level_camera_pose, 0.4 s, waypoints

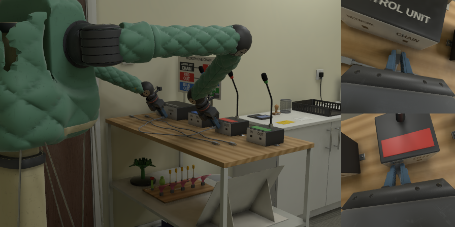R 228 485 2188, 51 79 35, 57 0 -82, 14. L -38 501 2535, 48 78 40, 65 -1 -76, 14. Base. Camera 529, 0 19 98, 100 0 0
R557621797551579535557500418014 L491625884548578540565499424014 B500500500

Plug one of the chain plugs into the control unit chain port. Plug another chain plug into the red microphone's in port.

R557621797551578535556500417000 L490627884546579541567499426029
